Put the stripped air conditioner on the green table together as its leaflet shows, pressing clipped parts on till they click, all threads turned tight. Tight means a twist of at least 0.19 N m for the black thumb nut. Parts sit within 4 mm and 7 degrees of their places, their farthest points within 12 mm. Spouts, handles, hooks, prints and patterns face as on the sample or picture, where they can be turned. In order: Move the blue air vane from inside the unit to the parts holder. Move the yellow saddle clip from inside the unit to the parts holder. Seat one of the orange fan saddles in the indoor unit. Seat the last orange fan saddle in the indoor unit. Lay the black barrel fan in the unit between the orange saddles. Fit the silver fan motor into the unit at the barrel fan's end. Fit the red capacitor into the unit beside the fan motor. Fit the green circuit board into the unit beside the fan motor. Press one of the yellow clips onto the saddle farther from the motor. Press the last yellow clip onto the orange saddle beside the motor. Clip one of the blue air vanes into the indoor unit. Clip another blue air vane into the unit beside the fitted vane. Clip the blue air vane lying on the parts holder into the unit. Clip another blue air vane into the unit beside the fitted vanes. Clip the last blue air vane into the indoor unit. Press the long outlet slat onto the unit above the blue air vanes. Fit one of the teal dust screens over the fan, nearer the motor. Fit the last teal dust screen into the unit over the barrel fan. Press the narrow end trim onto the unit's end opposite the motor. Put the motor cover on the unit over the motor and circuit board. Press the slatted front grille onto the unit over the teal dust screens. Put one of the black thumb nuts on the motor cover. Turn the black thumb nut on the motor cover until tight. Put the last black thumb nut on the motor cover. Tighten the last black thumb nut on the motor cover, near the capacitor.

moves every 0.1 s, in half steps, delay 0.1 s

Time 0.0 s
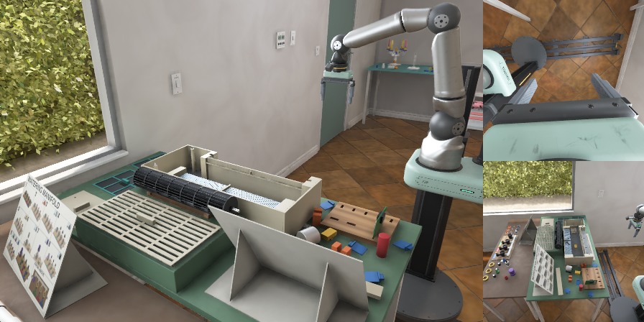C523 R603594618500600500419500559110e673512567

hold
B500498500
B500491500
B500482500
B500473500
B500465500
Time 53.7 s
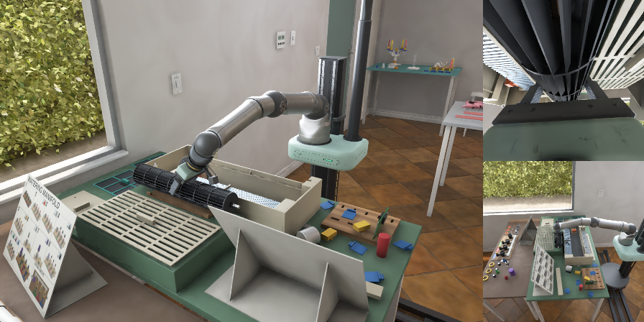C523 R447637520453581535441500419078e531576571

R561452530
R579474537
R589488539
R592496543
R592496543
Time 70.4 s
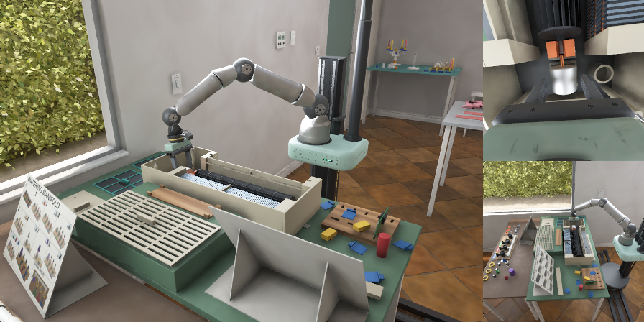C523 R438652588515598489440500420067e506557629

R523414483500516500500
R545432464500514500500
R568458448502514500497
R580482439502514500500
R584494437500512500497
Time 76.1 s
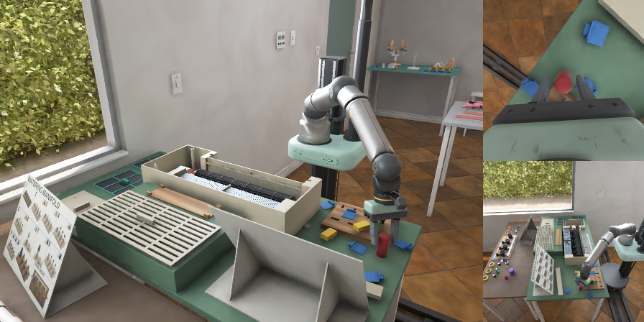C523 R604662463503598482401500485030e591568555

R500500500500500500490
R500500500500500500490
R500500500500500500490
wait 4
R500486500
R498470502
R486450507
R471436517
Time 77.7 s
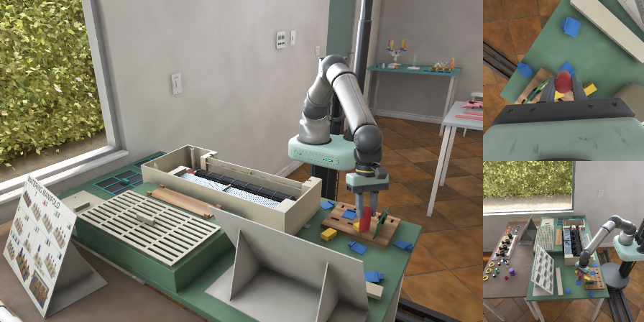C523 R587640473503598482401500485030e580546568

R424440545
R424444545
R422446545
R418452547
R416460549e474468545
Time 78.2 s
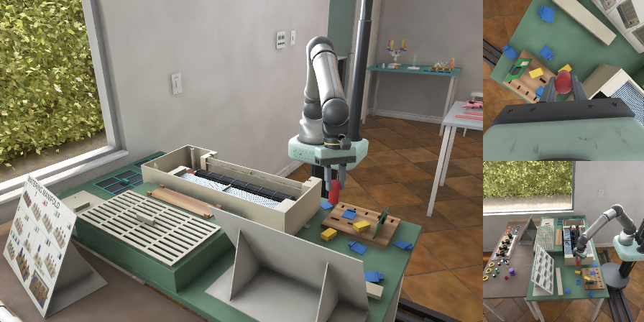C523 R566625486503598482401500485030e570533582

R412472551e474474541
R410482553e471478539
R410490553e469484535
R410496553e469488533
R408500555e469490529
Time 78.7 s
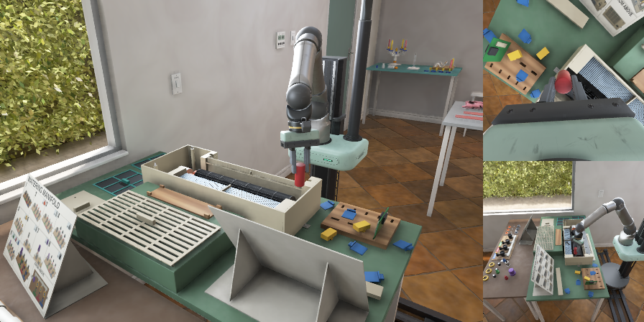C523 R541619501503598482401500484030e562527593

R408500555
R410502555
R410500553
R408500553
R408500553
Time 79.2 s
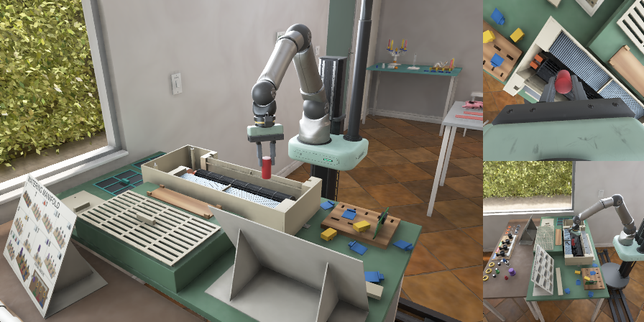C523 R515619516503598482401500485030e553526600

R410500555
R410500555
R408500553
R408500553
R410500555
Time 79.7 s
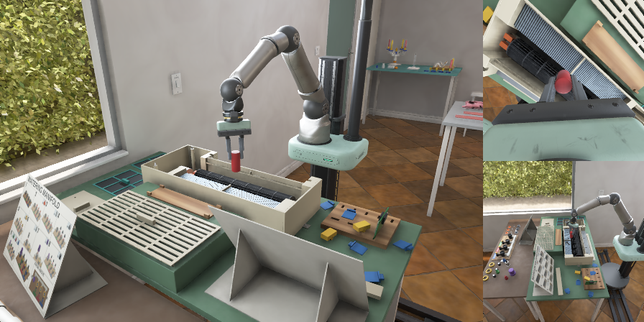C523 R490619532503598482401500484030e543529606

R410500555
R410500553
R410500553
R408500553
R408500555
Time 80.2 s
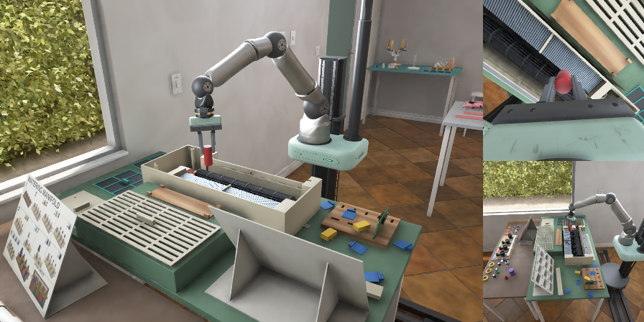C523 R464619547503598482401500484030e530536610

R410500555
R410502555
R410504553
R412512551
R420534547
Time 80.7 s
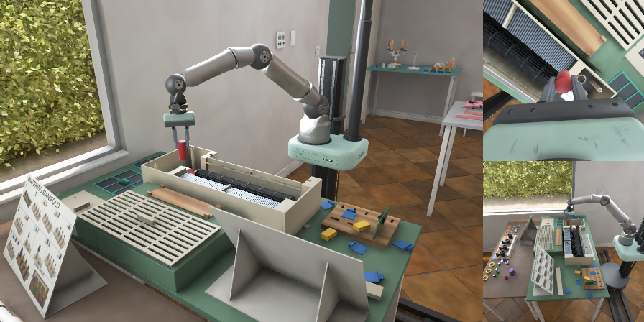C523 R439620562503598482401500485030e515549614

R432558540
R455580524
R478590511
R494578504
R500556502
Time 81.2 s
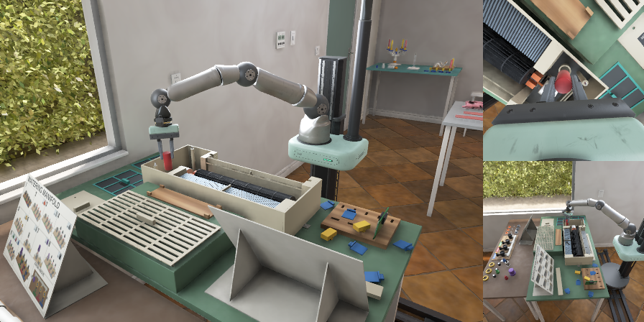C523 R426639570503598482401500485030e505564615

R502530500
R500512500
hold
hold
hold
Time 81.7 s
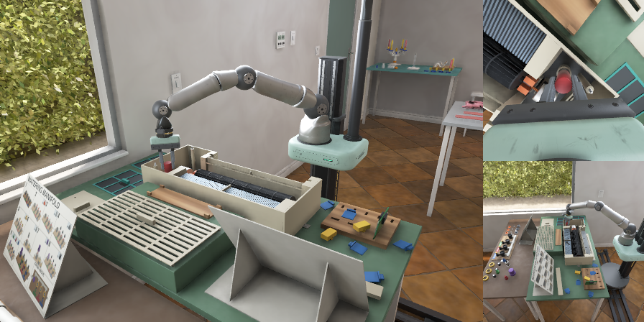C523 R426645570503598482401500485030e505565615

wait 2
R500508498502500500500
R500516498504500500500
R500520498
R500518500
R500516502
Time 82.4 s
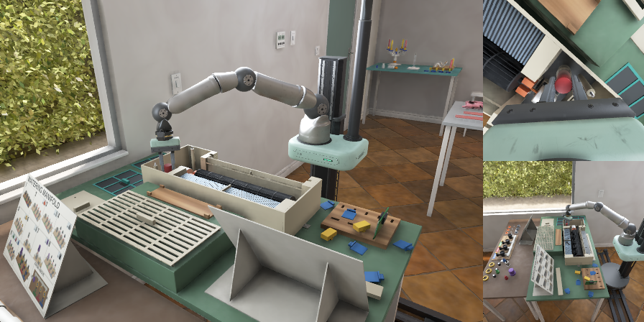C523 R426649570503599484401500485030e504567613

R500516500
R502516500
R502516500
R500512500
R500510500
